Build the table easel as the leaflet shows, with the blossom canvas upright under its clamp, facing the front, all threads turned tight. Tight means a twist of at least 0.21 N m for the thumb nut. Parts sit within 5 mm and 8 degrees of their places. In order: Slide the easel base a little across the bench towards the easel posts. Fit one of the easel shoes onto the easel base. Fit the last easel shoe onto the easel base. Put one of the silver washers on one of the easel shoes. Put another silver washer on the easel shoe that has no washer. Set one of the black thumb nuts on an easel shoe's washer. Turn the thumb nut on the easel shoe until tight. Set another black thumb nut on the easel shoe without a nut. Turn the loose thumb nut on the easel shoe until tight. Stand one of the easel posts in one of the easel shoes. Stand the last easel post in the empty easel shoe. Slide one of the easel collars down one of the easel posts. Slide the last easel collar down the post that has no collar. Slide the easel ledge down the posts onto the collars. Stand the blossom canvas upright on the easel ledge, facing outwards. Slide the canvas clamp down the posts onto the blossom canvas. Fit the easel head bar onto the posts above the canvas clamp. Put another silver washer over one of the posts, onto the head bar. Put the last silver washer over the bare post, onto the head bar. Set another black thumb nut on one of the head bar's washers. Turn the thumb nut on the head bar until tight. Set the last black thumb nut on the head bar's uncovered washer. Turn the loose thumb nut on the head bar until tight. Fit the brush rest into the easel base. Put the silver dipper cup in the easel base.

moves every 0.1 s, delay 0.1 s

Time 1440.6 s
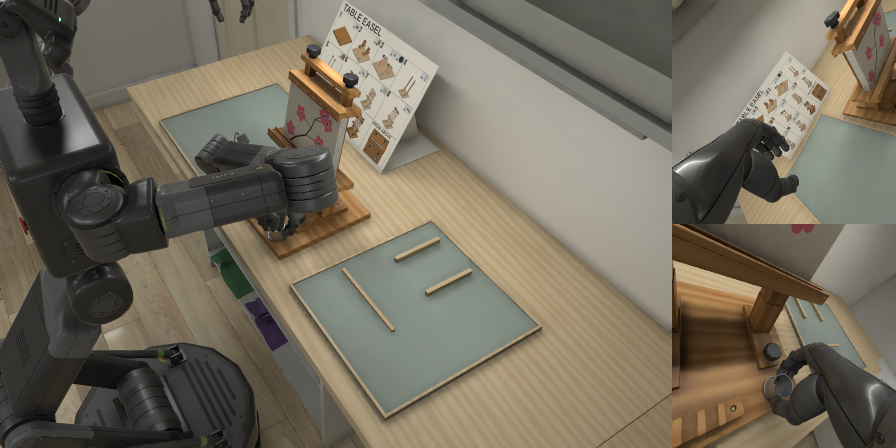C544 R460743497500600500598500480030t516524624i524569625m506569625r490543556l478541551e481666447 L430674611500600500400500497037t515479624i521427625m504427625r488427622l473425609e335655602

hold
R500500499
hold
hold
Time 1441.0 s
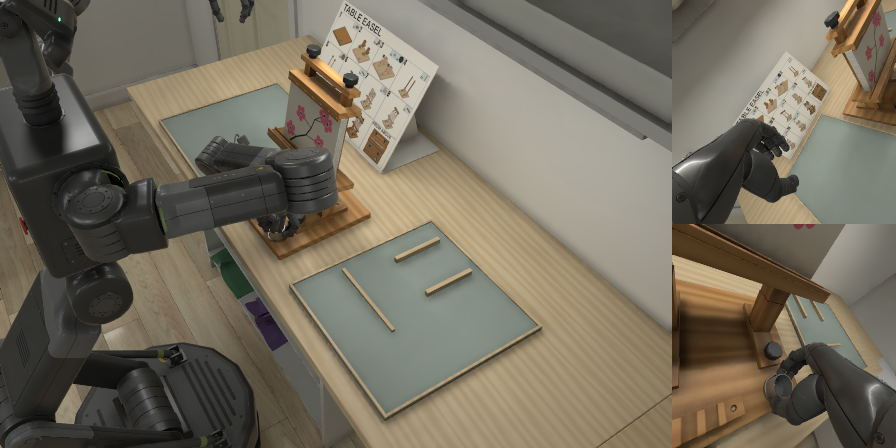C544 R460744497500600500598500480030t516524624i524569625m506569625r490543556l478541551e482666447 L430674611500600500400500497037t515479624i521427625m504427625r488427622l473425609e335655602

Rt500507499m500496499
Rt500502500i500499500m500499500
Rt500499500i500501500m500501500
Rt500499500i500502500m500502500
Rt500498500i500502500m500502500
Rt500498500i500503500m500503500
Rt500494500i500506500m500506500r500499502l500499501
Ri500506500m500506500r500498504l500499503
Rr500497505l501498506
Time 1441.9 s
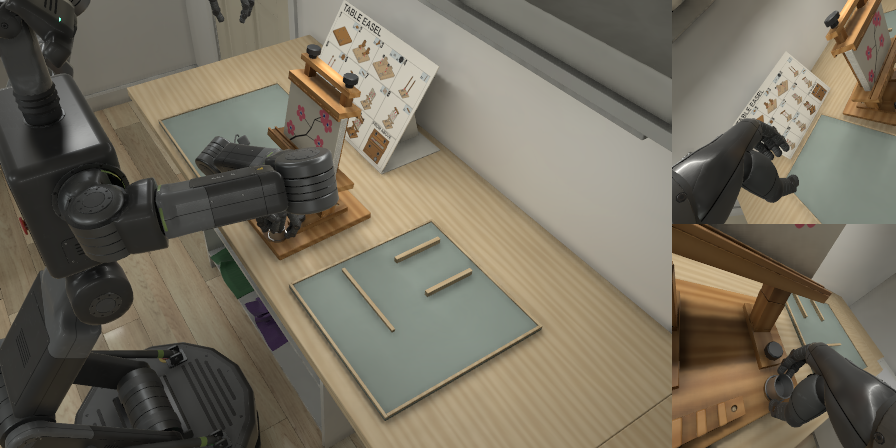C544 R461744497500600500598500480042t515519624i524575625m506575625r490542557l478541551e482666447 L430674611500600500400500497037t515479624i521427625m504427625r488427622l473425609e335655602

Rr500499506
hold
Rr500500504l500500502
Rr500500502l500500502
